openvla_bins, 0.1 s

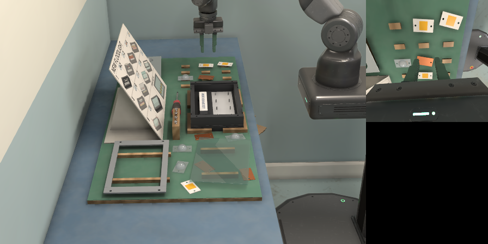R 98 -285 2169, 3 87 49, 100 -4 2, 34. Base. Camera 932, -3 -87 -49

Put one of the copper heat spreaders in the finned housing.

127 131 127 127 113 119 104 128 128 128
